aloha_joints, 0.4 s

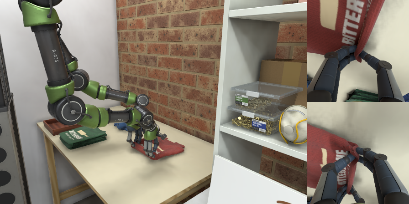R joints -13 0 79 16 -41 155, 502 -100 31, 0 0 -100, -87 -50 0, 0, tips 0 -13 144, 12 3 146, -12 2 146. L joints -18 18 56 27 -102 44, 471 46 31, 2 1 -100, -89 -46 -2, 0, tips 0 9 144, 12 -9 146, -12 -7 146. Torso joints 789. Base. Camera 48 -1014 587, 44 86 -27, 89 -45 0
[-0.311, 0.314, 0.980, 0.472, -1.783, 0.769, 0.00, 0.000, 0.009, 0.144, 0.012, -0.009, 0.146, -0.012, -0.007, 0.146, -0.235, 0.007, 1.375, 0.277, -0.723, 2.708, 0.00, 0.000, -0.013, 0.144, 0.012, 0.003, 0.146, -0.012, 0.002, 0.146, 0.789, 0.000, 0.000, 0.000]

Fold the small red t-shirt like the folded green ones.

[-0.316, 0.304, 0.992, 0.475, -1.784, 0.775, 0.12, 0.000, 0.022, 0.145, 0.012, -0.021, 0.146, -0.012, -0.021, 0.146, -0.232, -0.005, 1.387, 0.279, -0.724, 2.704, 0.11, 0.000, -0.022, 0.144, 0.012, 0.021, 0.146, -0.012, 0.021, 0.146, 0.789, 0.000, 0.000, 0.000]
